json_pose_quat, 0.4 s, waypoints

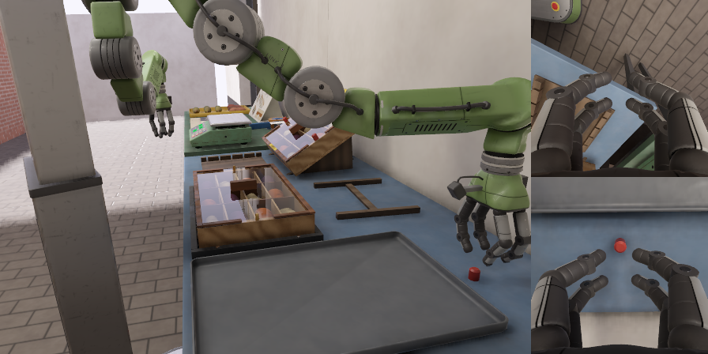R 480 -557 57, 0 0 -100, 36 93 0, 30, tips 18 -23 146, 18 23 146, -18 23 147, -18 -23 146. L 276 539 142, 0 0 -100, -12 99 0, 19, tips 19 17 146, 18 -17 146, -18 -17 146, -18 16 147. Base. Camera -164 -830 398, 52 80 -31, 83 -56 -4
{"right": {"position": [0.480, -0.557, 0.057], "rotation": [0.000, -0.184, -0.983, -0.002], "gripper": 0.030, "thumb": [0.018, -0.023, 0.146], "index": [0.018, 0.023, 0.146], "middle": [-0.018, 0.023, 0.147], "ring": [-0.018, -0.023, 0.146]}, "left": {"position": [0.276, 0.539, 0.142], "rotation": [0.001, -0.059, 0.998, -0.002], "gripper": 0.019, "thumb": [0.019, 0.017, 0.146], "index": [0.018, -0.017, 0.146], "middle": [-0.018, -0.017, 0.146], "ring": [-0.018, 0.016, 0.147]}, "base": [0.000, 0.000, 0.000]}

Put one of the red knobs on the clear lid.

{"right": {"position": [0.480, -0.557, 0.040], "rotation": [-0.003, -0.184, -0.983, 0.000], "thumb": [0.018, -0.022, 0.146], "index": [0.018, 0.022, 0.146], "middle": [-0.018, 0.021, 0.147]}, "left": {"gripper": 0.018, "ring": [-0.018, 0.017, 0.147]}}
